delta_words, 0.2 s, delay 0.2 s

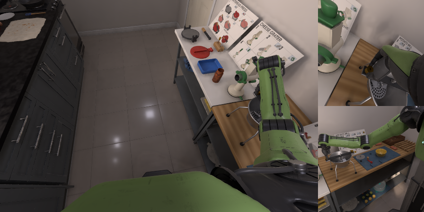R 546 560 437, 0 100 0, 100 0 3, 11, tips 13 28 125, 16 63 125, 7 45 69, -11 42 62. Base. Camera 1633, 0 85 53, 100 0 0

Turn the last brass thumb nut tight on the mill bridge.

R up 1 open 7t502496500i498505500m500500499r500500500 B500500500
